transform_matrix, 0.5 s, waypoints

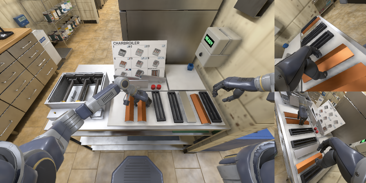R 395 -403 237, 0 0 -100, 77 64 0, 26, tips 15 27 125, 24 68 126, 6 67 126, -10 40 66, -21 39 60. L 473 -33 28, 0 -1 -100, 0 100 -1, 61, tips 15 -9 124, 24 -85 125, 7 -86 125, -10 -40 66, -21 -39 60. Base. Head 0 52. Camera 109 -2 648, 61 0 -79, 0 -100 0
right matrix: -0.636 0.772 0.002 0.395 0.772 0.636 0.004 -0.403 0.002 0.004 -1.000 0.237; gripper: 0.026; thumb: 0.015 0.027 0.125; index: 0.024 0.068 0.126; middle: 0.006 0.067 0.126; ring: -0.010 0.040 0.066; little: -0.021 0.039 0.060
left matrix: -1.000 -0.001 0.000 0.473 -0.001 1.000 -0.007 -0.033 0.000 -0.007 -1.000 0.028; gripper: 0.061; thumb: 0.015 -0.009 0.124; index: 0.024 -0.085 0.125; middle: 0.007 -0.086 0.125; ring: -0.010 -0.040 0.066; little: -0.021 -0.039 0.060
base: 0.000 0.000 0.000
head: 0.000 0.908

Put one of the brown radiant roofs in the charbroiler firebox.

right matrix: -0.636 0.772 0.002 0.395 0.772 0.636 0.002 -0.403 0.001 0.003 -1.000 0.237; thumb: 0.015 0.026 0.124; index: 0.024 0.067 0.125; ring: -0.010 0.040 0.065
left matrix: -1.000 0.000 -0.001 0.472 0.000 1.000 -0.009 -0.027 0.001 -0.009 -1.000 0.029; gripper: 0.063; index: 0.024 -0.086 0.125; ring: -0.010 -0.040 0.065; little: -0.021 -0.039 0.059
